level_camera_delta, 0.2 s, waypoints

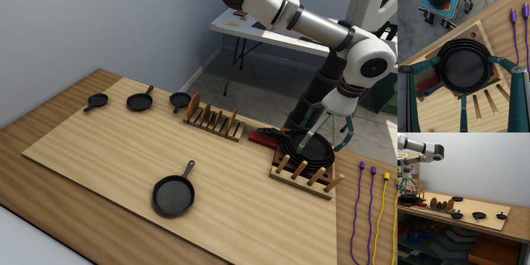R 416 502 447, 0 100 0, 10 0 -99, 136, tips 0 -73 200, 65 38 200, -65 38 200. Base. Camera 596, 4 73 68, 100 -6 0

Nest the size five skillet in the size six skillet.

R499477500500500500516t500490500i507504500m493504500 B500500500
